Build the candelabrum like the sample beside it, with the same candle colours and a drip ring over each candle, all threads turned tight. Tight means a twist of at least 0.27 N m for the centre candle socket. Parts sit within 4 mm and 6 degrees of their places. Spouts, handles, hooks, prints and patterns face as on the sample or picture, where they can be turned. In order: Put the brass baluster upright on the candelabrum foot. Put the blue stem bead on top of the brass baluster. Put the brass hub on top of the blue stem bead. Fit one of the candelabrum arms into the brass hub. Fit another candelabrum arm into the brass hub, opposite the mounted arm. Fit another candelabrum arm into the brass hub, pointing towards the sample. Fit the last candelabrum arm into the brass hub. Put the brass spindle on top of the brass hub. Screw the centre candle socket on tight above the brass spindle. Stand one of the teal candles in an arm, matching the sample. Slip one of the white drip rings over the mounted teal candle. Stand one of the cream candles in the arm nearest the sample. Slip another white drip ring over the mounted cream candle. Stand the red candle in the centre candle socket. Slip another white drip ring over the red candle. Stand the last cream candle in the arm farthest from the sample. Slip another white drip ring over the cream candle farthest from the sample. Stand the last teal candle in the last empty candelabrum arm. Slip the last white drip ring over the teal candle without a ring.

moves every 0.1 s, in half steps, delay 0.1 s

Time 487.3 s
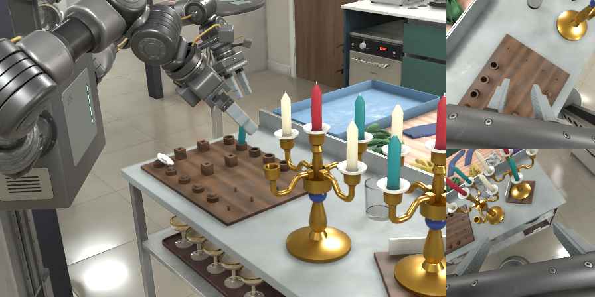C523 R502594507556578528535508407110e427555440 L507649707536591478443502418038e423593736

L493540609509494505500
L496544608509494505500
L498546608509492505500e509500497
L498546608508492507500e521494494
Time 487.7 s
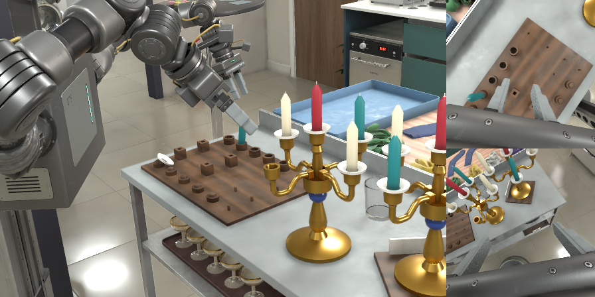C523 R502594507556578528535508407110e427555440 L505657729533593484447504416038e422596736

L498544606509492505500e528496492
L499544604509492505500e537498489
L499546602511492505500e547500485
L501548597509494505500e558506481
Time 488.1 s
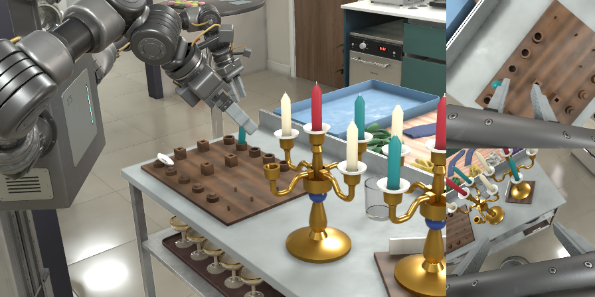C523 R502594507556578528535508407110e427555440 L504666751529595490451506413038e427595735

L503548566508496502500e546512481
L504544533e527520487
L503528509e510516495
Re500500500 Le501506498
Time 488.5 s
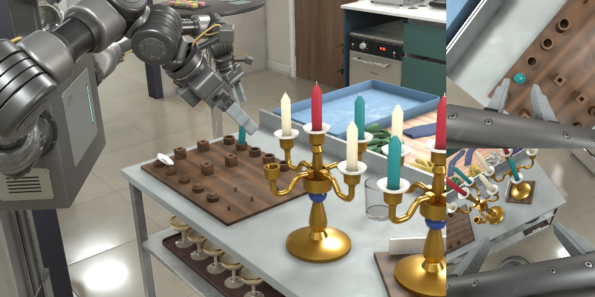C523 R502594507556578528535508407110e427555440 L504676765527596495453508412038e436597731

L500500500
hold
hold
hold
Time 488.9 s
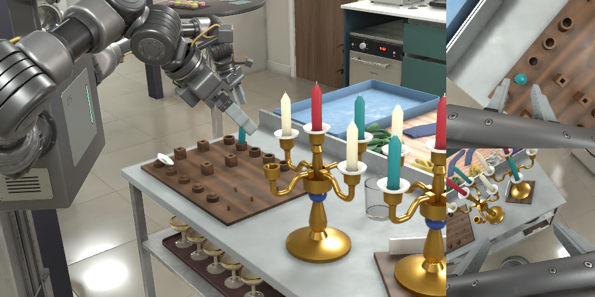C523 R502594507556578528535508407110e427555440 L504677765528596496454509412038e436598731

hold
L502500501
hold
hold
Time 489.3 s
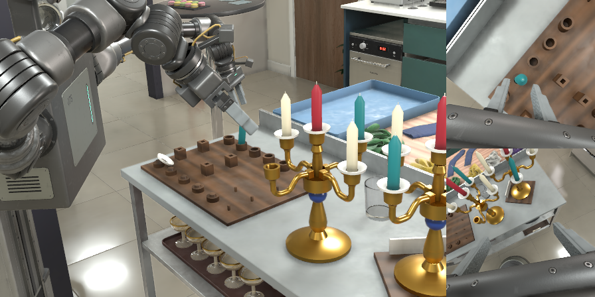C523 R502594507556578528535508407110e427555440 L504678766528596496454509412038e437598731

hold
L502522501
L506544500
L508556500
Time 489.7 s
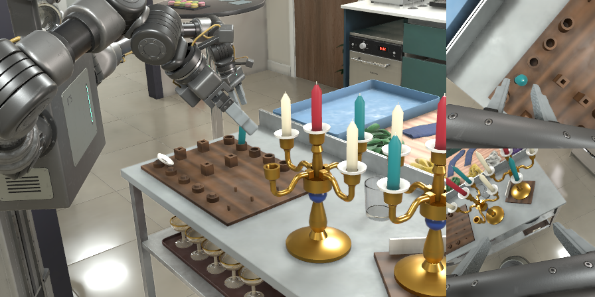C523 R502594507556578528535508407110e427555440 L505679766528596496454509412038e437599731

L508556500
L506552500
L504544499
L503534499
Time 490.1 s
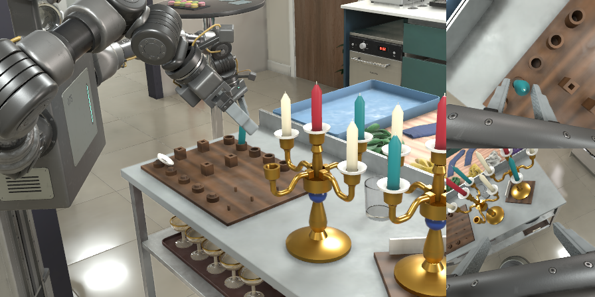C523 R502594507556578528535508407110e427555440 L506691766527596496454509412038e441605730

L501528498
hold
L500504500
hold
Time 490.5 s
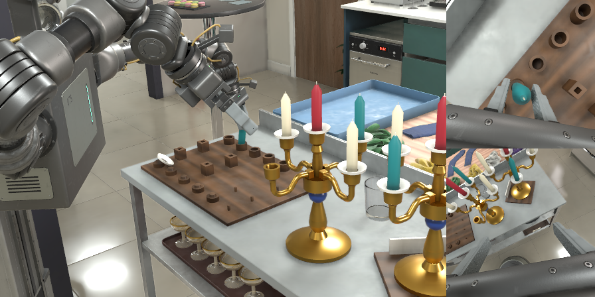C523 R502594507556578528535508407110e427555440 L507697765527596496454509412038e442608729

L500500500500500500462
hold
hold
hold
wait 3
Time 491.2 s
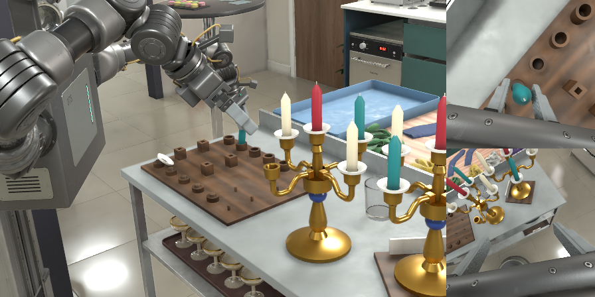C523 R502594507556578528535508407110e427555440 L507697765528596496454509412038e442608729

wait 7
L500498500
hold
hold
hold
L499474497
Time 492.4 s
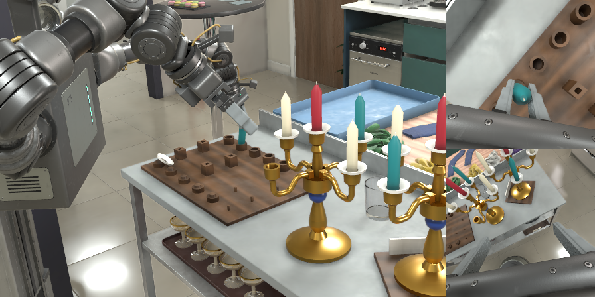C523 R502594507556578528535508407110e427555440 L507697765528596496454509412024e442608729

L499450497
L498434499
L498428499
L501414498
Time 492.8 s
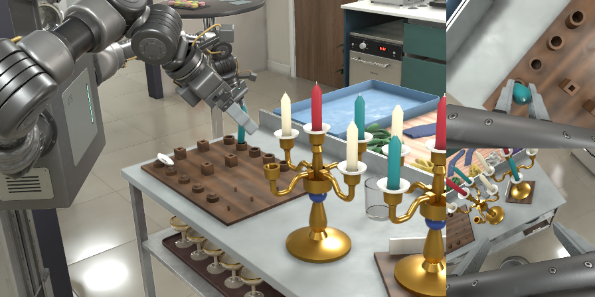C523 R502594507556578528535508407110e427555440 L507686765528596496454509412024e440601730

L501404490498500499500
L504406461
L505422430496500499500
L505442409
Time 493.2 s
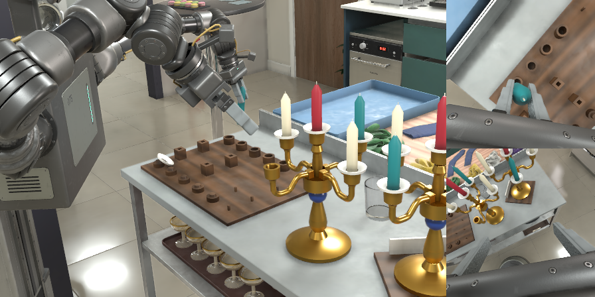C523 R502594507556578528535508407110e427555440 L507670762528596495454509412024e437595731

L508454395496500499500
L509462390496500499500
L512464388496502499500e484488503
L511466390496502499500
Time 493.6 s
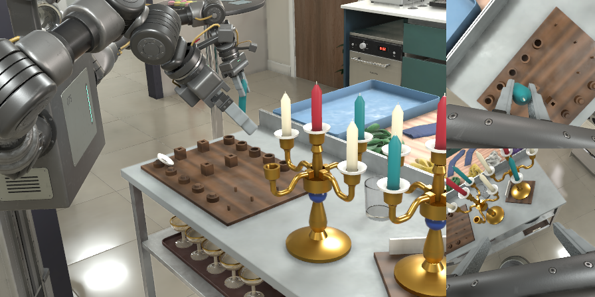C523 R502594507556578528535508407110e427555440 L508659742529595494454508412024e429593734

L510466388494500498500
L508466387
L508464387496500499500e518470489
L509464390496502499500e526466485
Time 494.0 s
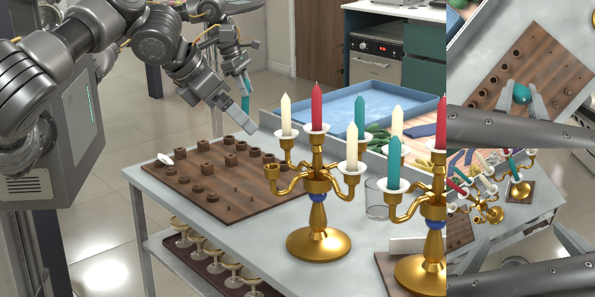C523 R502594507556578528535508407110e427555440 L510652719531595492454507411024e430590733

L510466388494502498500e529464482
L511466386e532458479
L509464390496500499500e536450471
L509464390497500497500
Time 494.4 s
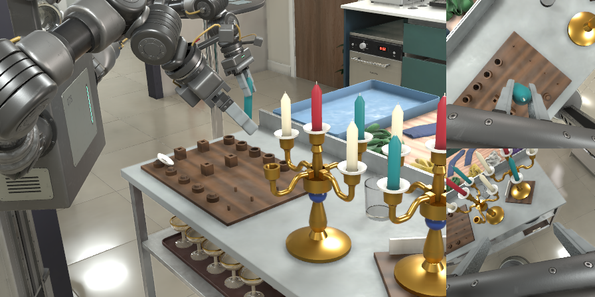C523 R502594507556578528535508407110e427555440 L512644696532594489454506412024e436582729

L509466390
L509464390496500499500
L509462390496502499500
L509464392496502499500e548454448
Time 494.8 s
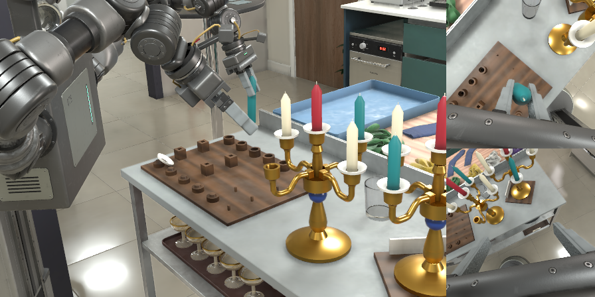C523 R502594507556578528535508407110e427555440 L514637673534593488454505411024e445573721

L509466392496500499500e548452442
L509464392496500499500e547454437
L507464391497500497500e546458433
L507464389e545460428
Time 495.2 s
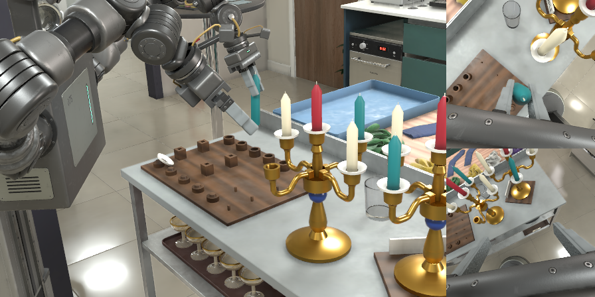C523 R502594507556578528535508407110e427555440 L516630651534593486454503411024e456563709

L509468390496502499500e543462421
L509476390496502499500
L509482390497500497500
L511494386497500497500
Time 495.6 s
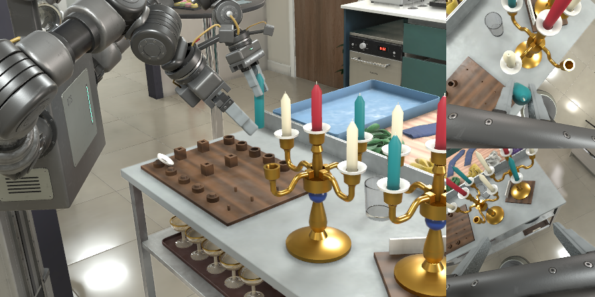C523 R502594507556578528535508407110e427555440 L518623628535592484453502412024e465555693

L510504388
L509512385497500497500e538492405
L509518390497500497500e534498406
L508520400e529504413
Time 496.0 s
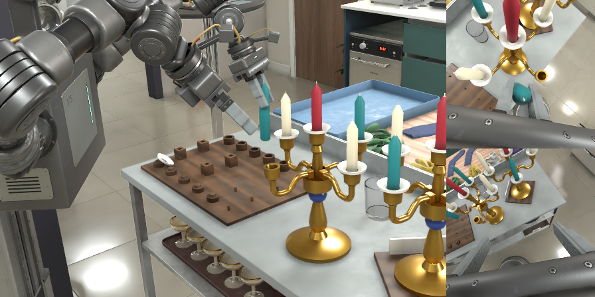C523 R502594507556578528535508407110e427555440 L520623604537591482453502412024e474553673

L506522414496502499500e526510424
L505526445
L501530475
L499522496
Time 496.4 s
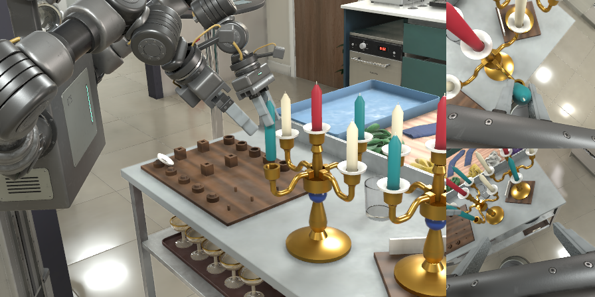C523 R502594506556578528535508407110e427555440 L521628586537591480453501412024e479554657

hold
hold
hold
hold
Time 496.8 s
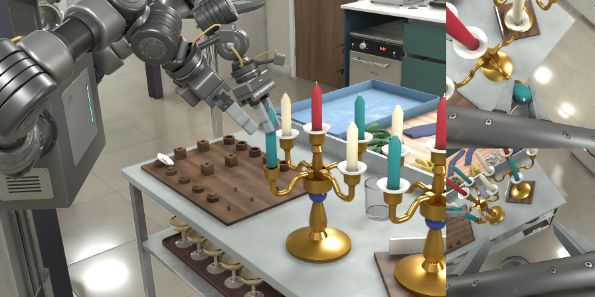C523 R502594507556578528535508407110e427555440 L521631585538590480453500412023e480556657

hold
hold
L499502502
L499510502
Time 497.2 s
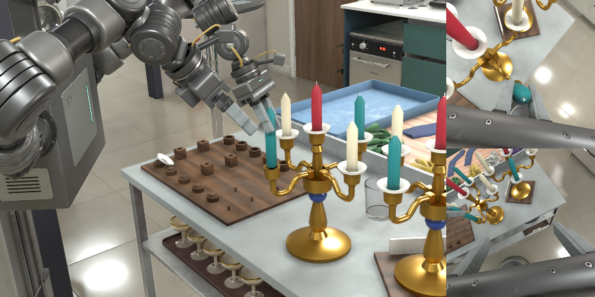C523 R502594507556578528535508407110e427555440 L521631585538591480453500412023e480556657

L500518500
L500524500
L500524500
L500528500
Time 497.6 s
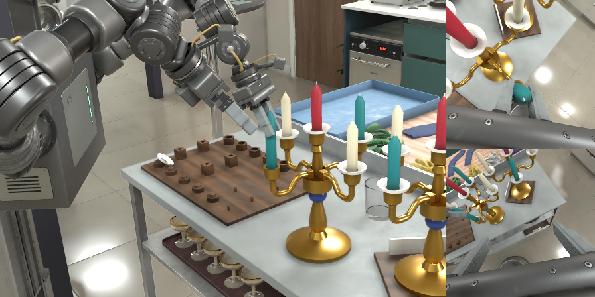C523 R502594507556578528535508407110e427555440 L521634585538591480453500412023e481558657

L501530498
L501530498
L501526498
L500520500
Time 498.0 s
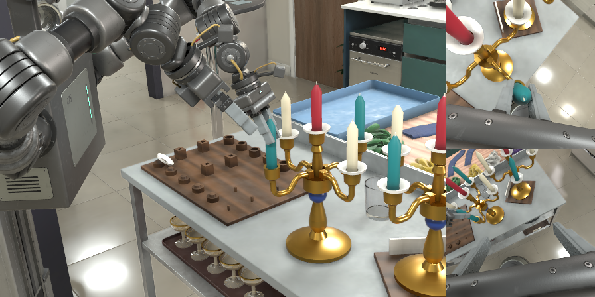C523 R502594507556578528535508407110e427555440 L521639585538590480453501412023e483561656

hold
hold
hold
L504510499
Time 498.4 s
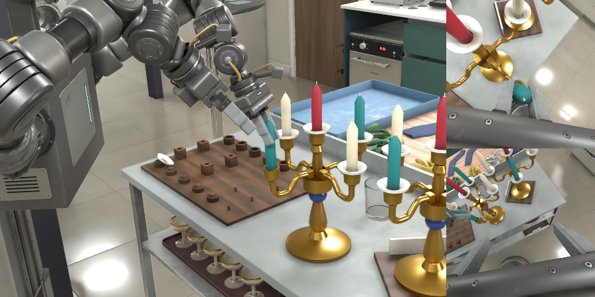C523 R501594507556578528535508407110e427555440 L521639585539590480453501412023e483561656

L504502501
L502500501
L502498501499500502514
hold
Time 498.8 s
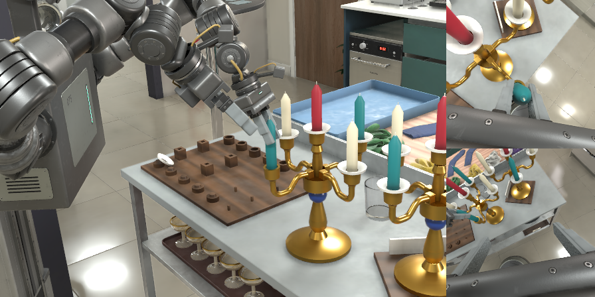C523 R502594507556578528535508407110e427555440 L521639585538590480453500412023e483561657

hold
hold
hold
hold
